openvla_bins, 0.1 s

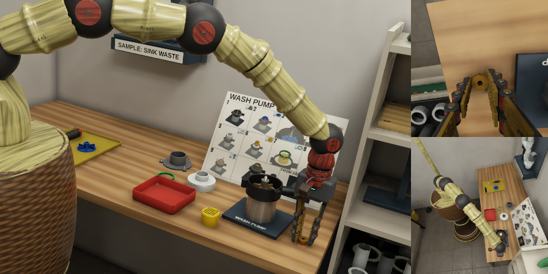R 265 263 1196, -12 93 35, -84 -28 47, 26. Base. Camera 666, 11 -93 -36

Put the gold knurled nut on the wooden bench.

128 128 128 128 128 128 77 128 128 128
